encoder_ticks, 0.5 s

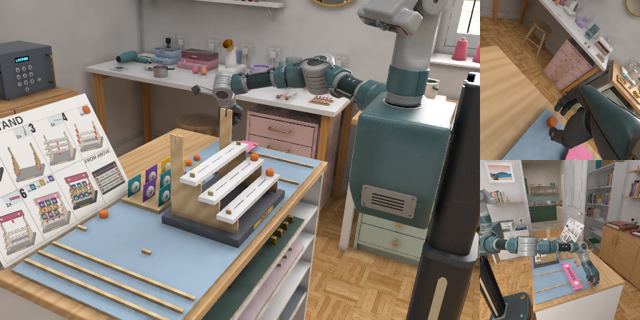R joints 96 38 -118 51 72 -74 94, 690 -433 46, -1 1 -100, 25 -97 -1, 31, tips 15 24 124, 24 70 125, 6 70 125, -10 40 66, -21 39 59. Torso joints 622. Base. Camera -57 938 624, 41 -82 -40, -89 -46 4
3145,2484,701,2627,2865,1203,3122,31,15,24,124,24,70,125,6,70,125,-10,40,66,-21,39,59,622,0,0,2048

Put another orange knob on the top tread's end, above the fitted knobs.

3138,2482,702,2626,2862,1209,3129,32,16,23,125,24,70,125,6,70,125,-10,40,65,-21,39,59,622,0,0,2048
